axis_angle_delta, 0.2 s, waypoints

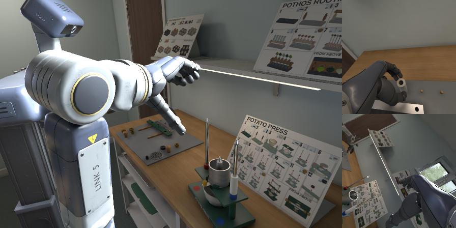R 321 -359 539, 67 23 -71, 36 73 58, 96, tips 15 -12 123, 21 106 124, 4 106 125, -13 107 122, -28 104 102. L 569 611 74, 27 -31 -91, -76 -65 0, 37, tips 15 -21 124, 24 -73 125, 6 -73 125, -10 -40 66, -22 -39 59. Base. Camera 192 -739 675, 25 90 -37, 96 -28 -6

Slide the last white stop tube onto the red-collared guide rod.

right position: 0.0 0.0 0.0; rotation: 0.70 -0.72 -0.05 0.1
left position: 0.1 -0.1 -0.7; rotation: 0.50 -0.57 0.65 0.1; gripper: 3.7; thumb: 0.0 -0.1 0.0; index: 0.0 0.0 0.0; middle: 0.0 0.0 -0.1; ring: 0.0 -0.1 -0.1; little: 0.0 0.0 -0.1
base: 0.0 0.0 0.0
